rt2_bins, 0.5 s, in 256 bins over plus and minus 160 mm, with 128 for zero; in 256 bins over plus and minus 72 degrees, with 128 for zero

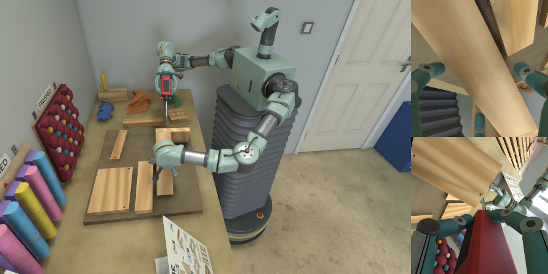R 465 -128 325, 24 75 -62, 16 60 78, 33, tips 0 -19 144, 24 11 145, -26 12 145. L 552 138 135, -18 -58 -79, 96 -29 0, 108, tips 0 62 147, 54 -31 147, -54 -31 147. Base. Camera 752 882 900, -36 -69 -63, -91 41 6

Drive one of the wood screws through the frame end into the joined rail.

0 128 128 128 128 128 128 221 128 128 128 128 128 128 128 128 128 127 124 123 128 128 128 61 128 128 128 128 128 128 128 128 128 128 128 128
